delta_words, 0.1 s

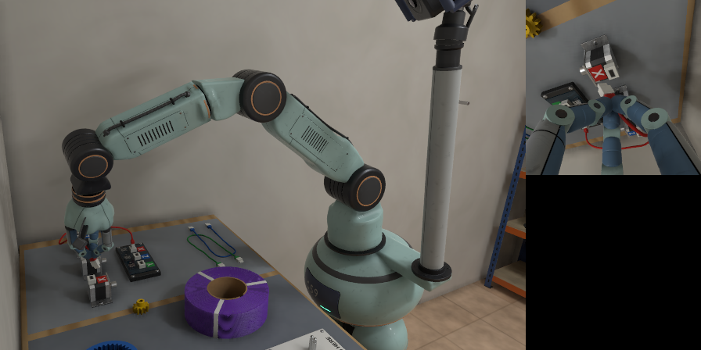R -344 426 769, -16 94 31, -92 -26 28, 0, tips 0 -9 146, 6 1 149, -6 1 149. Base. Camera 552, 2 29 96, 100 -6 0

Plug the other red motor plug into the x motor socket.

R up 2 away 1 tipnear 3 ccw 11 tipright 6 open 3t500510495i481492488m519491488 B500500500
